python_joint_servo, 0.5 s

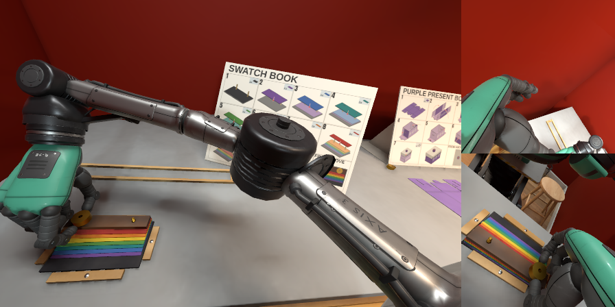R joints 117 -8 -86 55 128 -103 -99, 470 132 25, 0 0 -100, -98 20 0, 15, tips 17 26 106, 17 68 108, 6 44 74, -10 40 66, -22 39 60. L joints 123 126 -8 129 124 -95 111, 239 329 386, 80 -48 -36, -48 -87 10, 96, tips 15 12 123, 21 -106 124, 4 -106 125, -13 -107 122, -28 -104 102. Torso joints 77. Base. Head -20 14. Camera 258 -32 307, 75 -33 -57, -32 -94 13
right.servo_j([2.034, -0.135, -1.501, 0.961, 2.240, -1.801, -1.734])
right.gripper.move(0.015)
right.move_thumb(0.017, 0.026, 0.106)
right.move_index(0.017, 0.068, 0.108)
right.move_middle(0.006, 0.044, 0.074)
right.move_ring(-0.010, 0.040, 0.066)
right.move_little(-0.022, 0.039, 0.060)
left.servo_j([2.148, 2.200, -0.133, 2.248, 2.169, -1.655, 1.933])
left.gripper.move(0.096)
left.move_thumb(0.015, 0.012, 0.123)
left.move_index(0.021, -0.106, 0.124)
left.move_middle(0.004, -0.106, 0.125)
left.move_ring(-0.013, -0.107, 0.122)
left.move_little(-0.028, -0.104, 0.102)
torso.move(0.077)
base.move(0.000, 0.000, 0.000)
head.move(-0.350, 0.250)

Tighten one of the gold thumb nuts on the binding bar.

right.servo_j([2.078, -0.307, -1.564, 0.758, 2.204, -2.019, -2.117])
right.gripper.move(0.010)
right.move_thumb(0.017, 0.029, 0.105)
right.move_index(0.018, 0.062, 0.107)
right.move_middle(0.006, 0.044, 0.073)
right.move_ring(-0.010, 0.041, 0.065)
right.move_little(-0.021, 0.039, 0.059)
left.servo_j([2.151, 2.199, -0.137, 2.249, 2.168, -1.655, 1.932])
head.move(-0.348, 0.250)
